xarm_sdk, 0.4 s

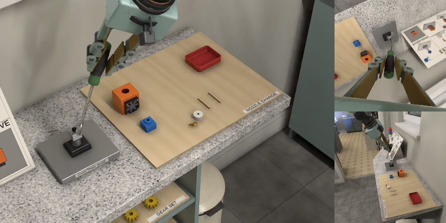R 649 -755 279, 22 -46 -86, 80 -41 43, 31. Base. Camera 1123 78 1053, -44 -56 -70, -78 62 -1
arm.set_servo_cartesian([649.2, -755.1, 279.0, 153.5, 16.4, 54.6])
arm.set_gripper_position(149)
base.move(0.0, 0.0, 0.0)

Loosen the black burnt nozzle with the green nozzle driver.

arm.set_servo_cartesian([700.1, -764.8, 309.9, 167.9, 34.7, 81.8])
arm.set_gripper_position(0)
base.move(0.1, -0.2, 0.0)
